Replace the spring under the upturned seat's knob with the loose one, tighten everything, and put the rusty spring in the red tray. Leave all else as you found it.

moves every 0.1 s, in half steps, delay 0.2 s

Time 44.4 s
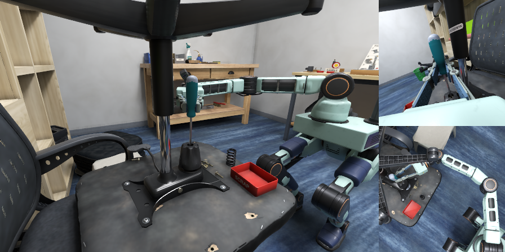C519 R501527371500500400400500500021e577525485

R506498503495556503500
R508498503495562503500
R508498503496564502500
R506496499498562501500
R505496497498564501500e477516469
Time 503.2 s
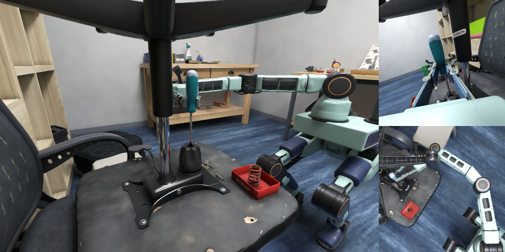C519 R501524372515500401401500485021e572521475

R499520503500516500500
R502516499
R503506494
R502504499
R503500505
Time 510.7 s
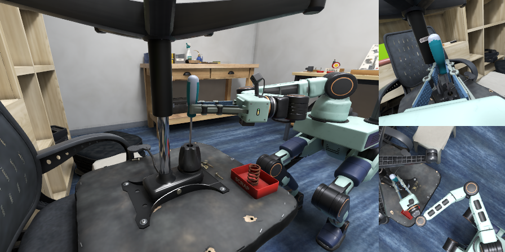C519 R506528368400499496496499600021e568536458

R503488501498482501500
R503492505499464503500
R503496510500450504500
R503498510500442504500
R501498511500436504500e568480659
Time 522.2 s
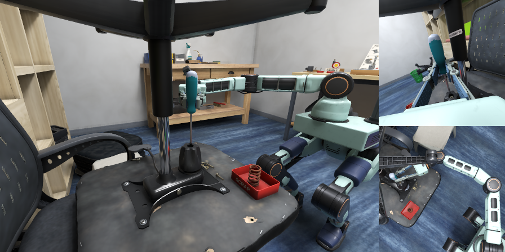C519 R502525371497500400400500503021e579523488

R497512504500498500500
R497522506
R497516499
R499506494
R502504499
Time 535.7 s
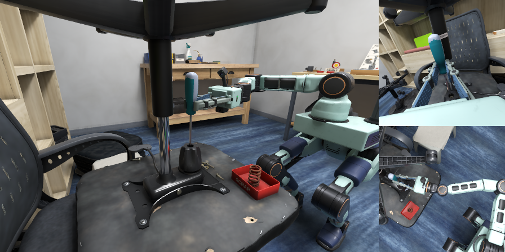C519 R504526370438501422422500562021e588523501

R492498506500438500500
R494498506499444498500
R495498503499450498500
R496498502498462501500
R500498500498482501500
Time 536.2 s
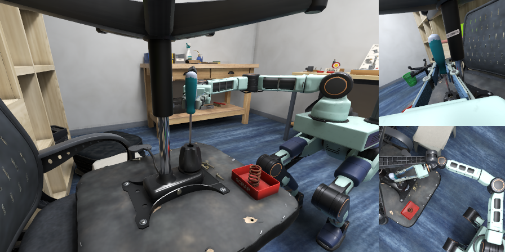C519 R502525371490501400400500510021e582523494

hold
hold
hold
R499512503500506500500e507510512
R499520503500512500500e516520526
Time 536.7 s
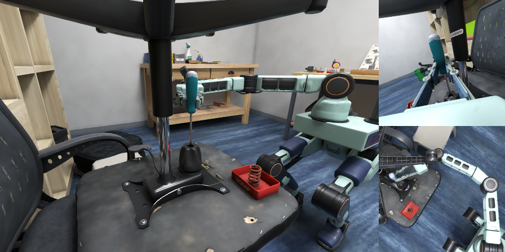C519 R501525371503500400400500497021e577522485

R499514498500510500500
R502506495
R502506499
R503506505
R503506501
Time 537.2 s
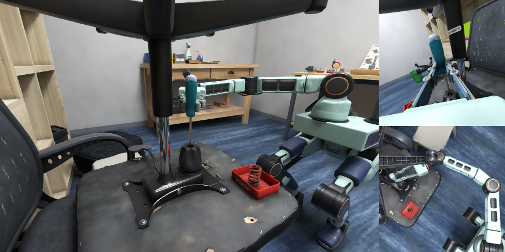C519 R501527371496499400400500504021e579525488

R502504495
R500504496
R500506500500500500500
R501506502500510500500
R502508499500522500500
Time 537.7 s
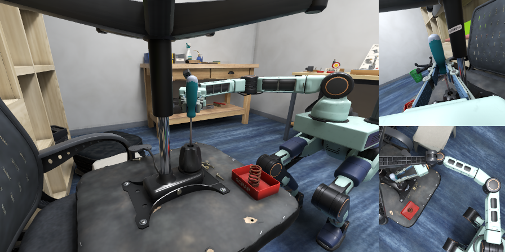C519 R502528371496500400400500504021e579525489

R504508498500534500500
R504508500500544500500
R506508499500546500500
R505508497502546499500
R504508495502546499500
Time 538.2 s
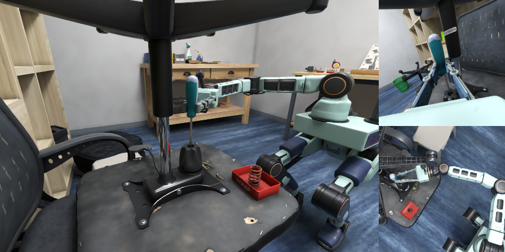C519 R503528371468499405405500532021e587526499

R505508497500548500500
R504508498500548500500e490516485
R503506496499548498500e475508470
R502506495499548498500
R502506495500548500500
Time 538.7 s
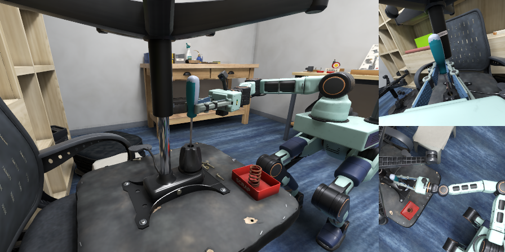C519 R505528370430499429429500570021e590530502

R502506495500548500500
R502504495499550498500
R501504493499548498500
R501504493500548500500
R502504495500542500500
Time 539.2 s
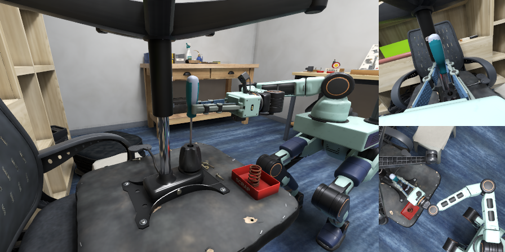C519 R505528369406499466466500594021e577533484

R500502496500534500500
R501496497499520498500
R500490500499506498500
R499486503500484500500
R500490504501464502500
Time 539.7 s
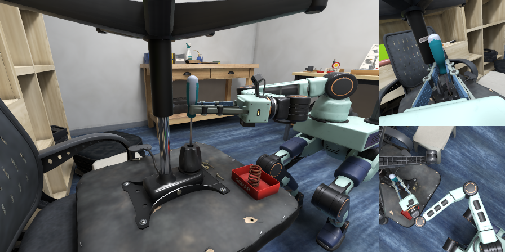C519 R506528368400500494494500600021e568534460

R500496509501450502500
R500498509499442503500
R500498509499436503500
R499500507501434502500
R496500509500434500500
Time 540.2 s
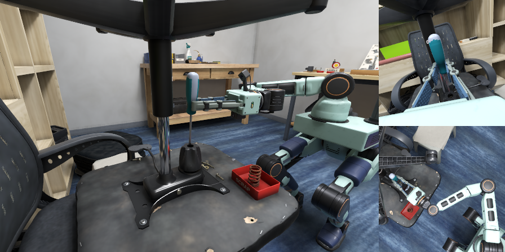C519 R505526369410498457457500590021e577532484

R496500509499436498500
R494498510502436499500
R492498506502436499500
R489498506502436499500
R490498503502438499500
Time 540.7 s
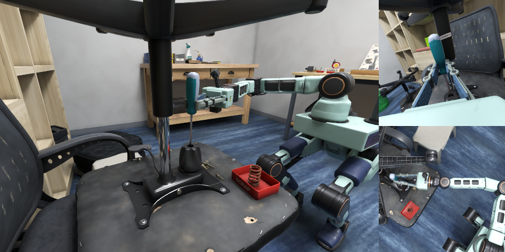C519 R504525371451498413413499549021e591528503

R491496500502444499500
R494496497502450499500
R496498497502462499500
R499500498502482499500
hold
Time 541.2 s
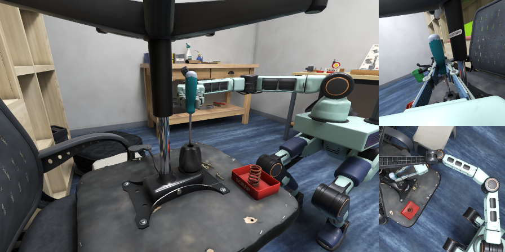C519 R501525372503500400400500497021e578523487

hold
hold
R501510502500508500500e510518519
R501520502500514500500e518518534
R500514500498510501500e511512521
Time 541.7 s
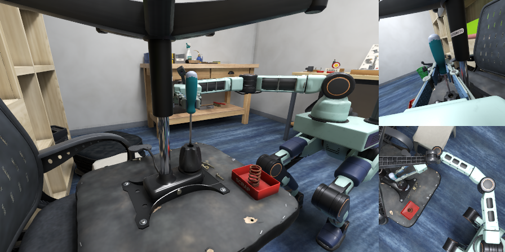C519 R501525371507500400400500493021e575522481

R502504495
R502504499
R503504505
R503504501
R502504495
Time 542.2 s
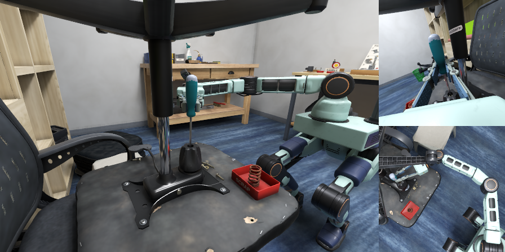C519 R501527372501499400400500499021e577525486

R500504496
R498508501500502500500
R499510503500508500500
R501510502500518500500
R503510501502528499500
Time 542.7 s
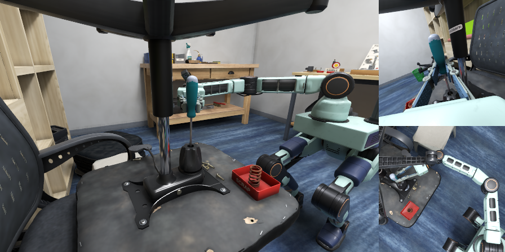C519 R502528371499499400400500501021e578525486

R504510500502534499500
R504510500502538499500
R504510500502538499500
R505510497502538499500
R504510498502538499500
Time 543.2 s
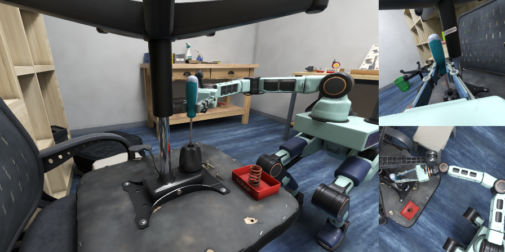C519 R503528371470499405405500530021e586526499

R504510498502538499500
R504510498502538499500
R504510498502540499500e494506492
R503510496502540499500e483504482
R503510496501540497500e474506468
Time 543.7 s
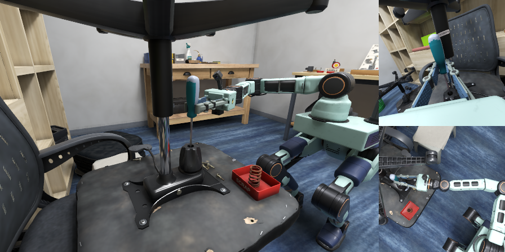C519 R504528370439499421421499561021e590529503

R503508496501540497500e467506459
R501508497499538498500e462506450
R500508496501538497500e457508437
R500508496502540499500e454512422
R500508496500540500500
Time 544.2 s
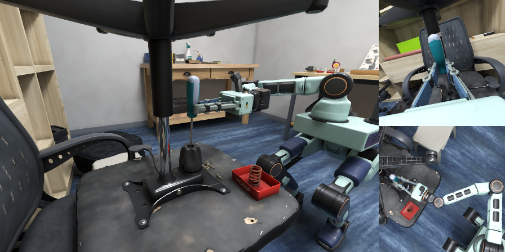C519 R505528369415499448448500585021e583531494

R500508496499540498500
R500506496499540498500
R500506496502536499500
R498506496501528497500
R499506498499516498500
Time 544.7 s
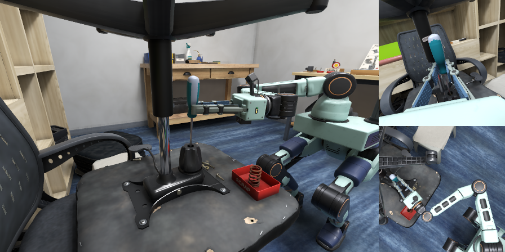C519 R506528368402499481481500598021e572534472

hold
hold
hold
hold
R498498501
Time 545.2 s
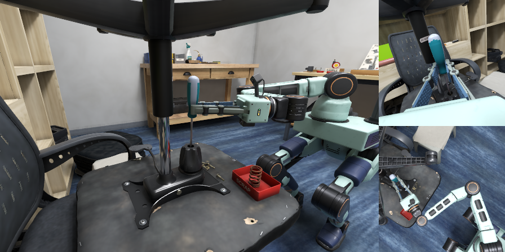C519 R506528367401499490490501599021e569534463

R498490501502500499500
R496486502502484499500
R497488504502464499500
R498494505500450500500
R499498507501442502500
R497500508500438500500
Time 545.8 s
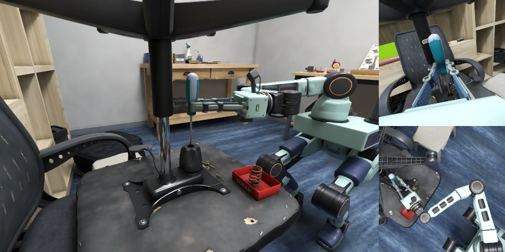C519 R505526368403500478478500597021e572532472

R497500508500436500500
R497500508500436500500
R495500507500436500500
R493500508502434499500
R492498506502434499500
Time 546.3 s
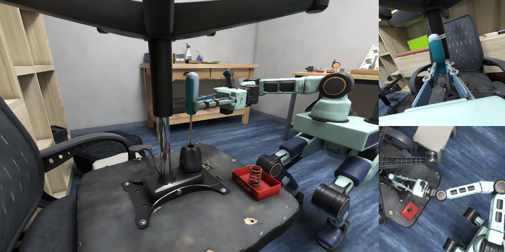C519 R504526369430499429429500570021e588528500

R492496506501436497500
R491498505499438498500
R492498502500444500500
R495498498500452500500
R497498499500464500500
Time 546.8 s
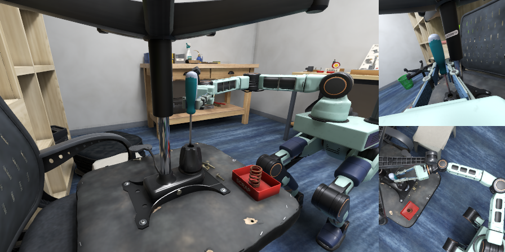C519 R502525371484500401401500516021e583522494

R499500498500484500500
R501498497500496500500
hold
R500500500
R499506503
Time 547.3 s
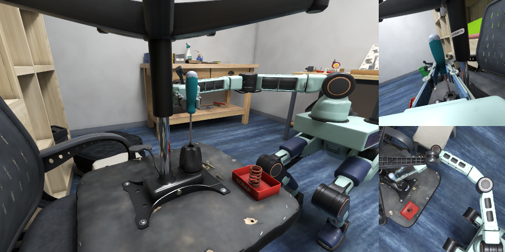C519 R501525371511500401401500489021e573521478

R499516503500498500500e500518496
R500520500
R502512495
hold
R502504504
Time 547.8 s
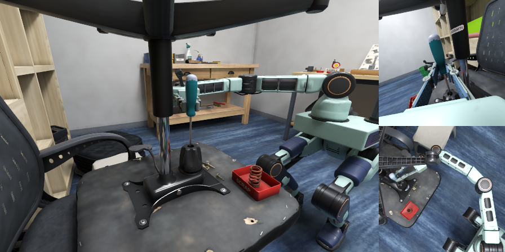C519 R501527371512500401401500488021e573523478

hold
R504504498
R502504495
R502508499
R499512503499504498500
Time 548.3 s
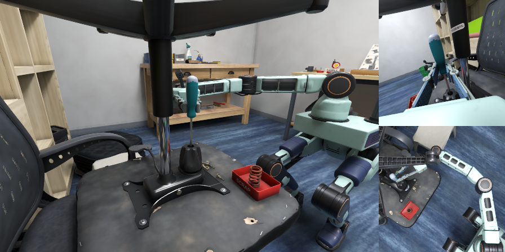C519 R501528371511500401401500489021e573523478

R499512503500512500500
R499514503502522499500
R501514502504532500500
R502514504504538500500
R502514504504540500500
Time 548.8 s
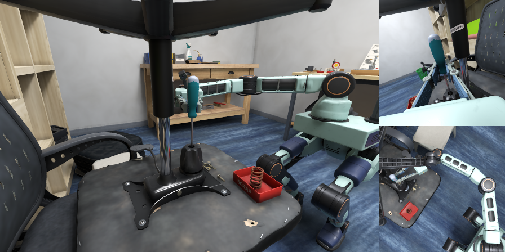C519 R502528371504498400400500496021e576524484

R500514504504538498500
R501514502504538500500
R501514502504538500500
R501514502502540499500
R501514502502538499500
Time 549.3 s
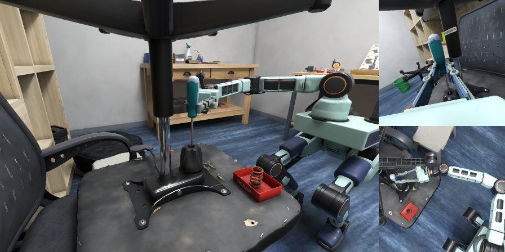C519 R504528371470499405405500530021e587526500

R502514499504538498500
R499514498503540496500
R499514498501538497500e489514488
R499514498501538497500e481518476
R499512498501540497500e473526462
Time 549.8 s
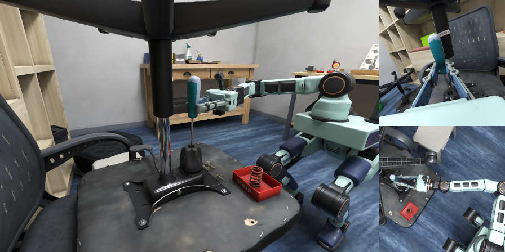C519 R505528370438499422422499562021e590531502

R499512498501540497500e467524450
R499512498499538498500e464520444
R499512498499538498500e461520435
R498510496499538498500
R496510497498540496500
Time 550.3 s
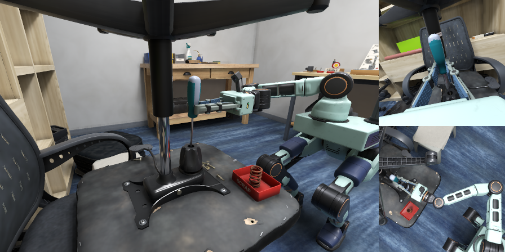C519 R506528369415499448448499585021e583536492

R496510497499542498500
R498510496499540498500
R496510497499540498500
R496510497499538498500
R496510497499532498500
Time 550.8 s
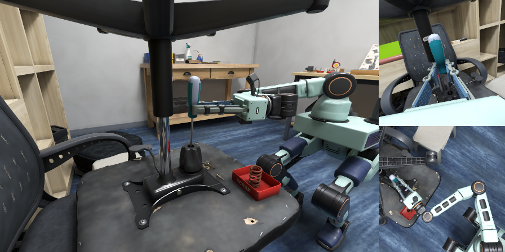C519 R506529368402499480480499598021e572539469

R497510499499524498500
R498510501
R499510503500506500500
hold
hold
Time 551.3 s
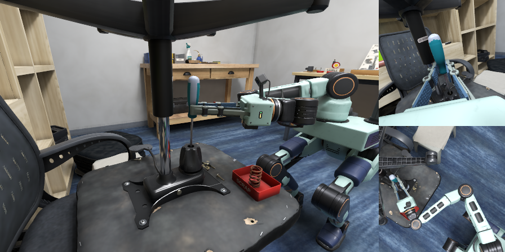C519 R506529367400499503503500600021e568539452

R495498503
R496488502501500497500
R499486503501486502500
R502490504502466504500
R502496508500450504500
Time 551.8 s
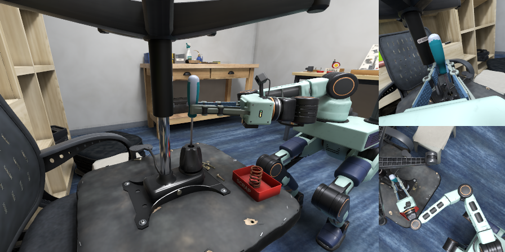C519 R506528367400500503503500600021e568538452

R503498510499442503500
R503498510499438503500e563482650
R501500511499436503500e572470641
R498502510500436500500e571474612
R496502509502436499500e560478584
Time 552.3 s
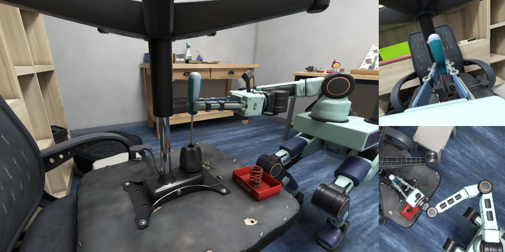C519 R506526368409496460460500591021e578536484

R493498508502436499500e539472552
R491498509501434497500
R490498507503436496500
R488496504504440498500
R491496500504444498500
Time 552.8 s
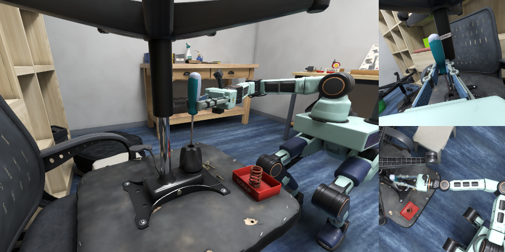C519 R505526370448497414414500552021e591529503

R492496497504450498500
R496496497503462501500
R499498498500482500500
R500500500500496500500
hold
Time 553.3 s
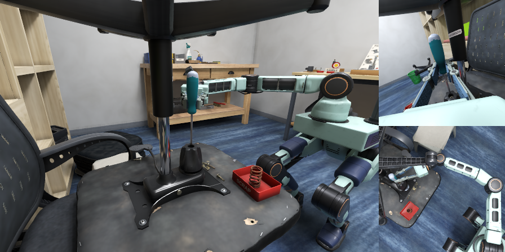C519 R502525371495500400400500505021e579523489

hold
R496512505500496500500
R495520507500492500500
R496516500
R499506494
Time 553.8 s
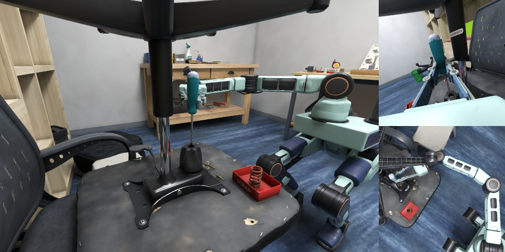C519 R502526371498500400400500502021e578523488

R502506499
R503506505
R503506501
R502504495
R499508498
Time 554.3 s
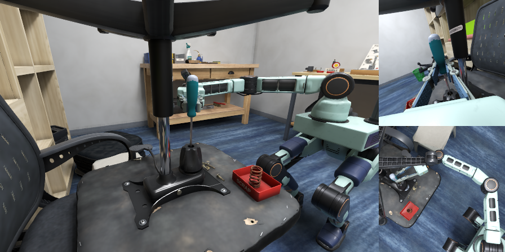C519 R502528371501500400400500499021e577525486

R497514504
R498514505499510498500e509516518
R501514502502520499500e522512538
R503514501504530500500e536508556
R503516501504536500500e540504558
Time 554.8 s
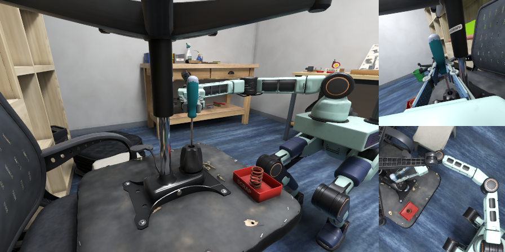C519 R502528371499498400400500501021e578526487

R501516502504540500500e540500554
R499516503504540498500
R499516503504542498500
R501516502504542500500
R501514502504542500500
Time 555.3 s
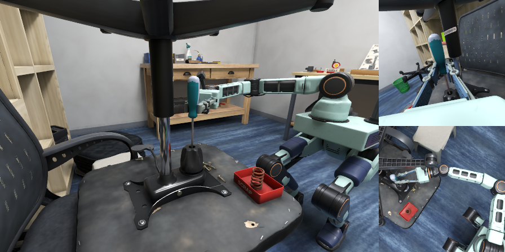C519 R504528371468498405405500532021e588529500

R501514502504542498500
R498514501504542498500
R497514499504540498500
R497514499502542499500e474506468
R497514499502540499500
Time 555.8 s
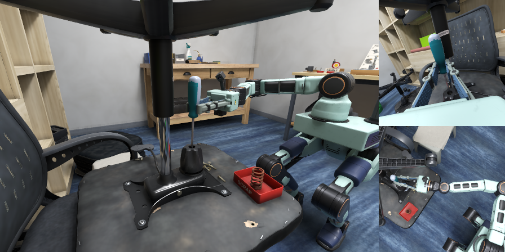C519 R505528370436499423423500564022e590530503

R497514499501536497500
R496514502499530498500
R496514502499520498500
R495514503501510497500
hold
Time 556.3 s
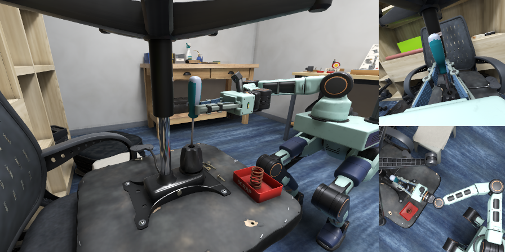C519 R506528369416499446446500584022e583532493

hold
R492512506504506500500
R492508506504500500500
R492502506504494500500
R494496506504496500500
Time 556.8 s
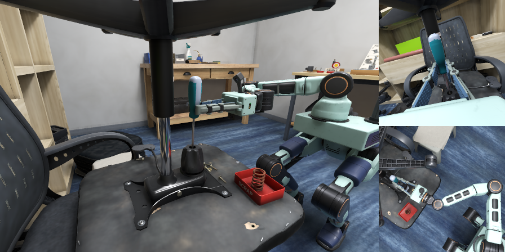C519 R507528368415499447447501585022e582533492

R496490505
R497482504
R501480502
R502488499
R500494500
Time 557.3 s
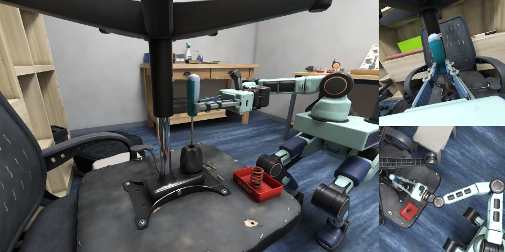C519 R505526369417500444444500583022e583528495

hold
hold
hold
hold
R499484512500506500500
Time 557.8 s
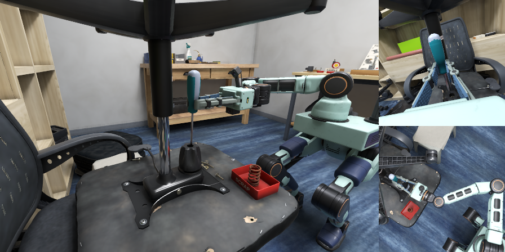C519 R506525369417500444444500583022e583527495

R496472527502512499500
R490482555505516493500
R485502578507516487500
R490528575511510478500
R496552561515506472500
